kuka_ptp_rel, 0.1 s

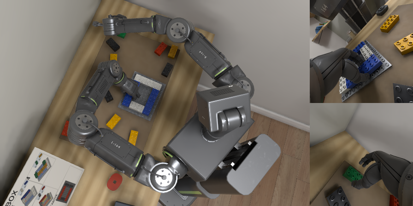R joints 97 9 -128 52 83 -79 115, 666 -191 53, 0 0 -100, 35 -94 0, 52, tips 13 7 104, 20 71 105, 5 71 105, -8 34 56, -18 33 50. L joints 94 17 -114 88 135 -73 -106, 402 11 40, 0 0 -100, 95 32 -1, 27, tips 14 -19 104, 19 -58 105, 5 -58 105, -8 -36 47, -18 -35 43. Torso joints 656. Base. Camera 137 322 1346, 12 -27 -96, -73 -67 10

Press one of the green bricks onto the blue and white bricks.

R: PTP_REL {A1 -0.06, A2 -0.03, A3 0.02, A4 -0.13, A5 0.00, A6 0.01, A7 -0.08}
R: GRIP(51.8)
L: PTP_REL {A1 -0.04, A2 -0.03, A3 0.03, A4 -0.09, A5 0.00, A6 -0.05, A7 -0.02}
L: GRIP(12.2)
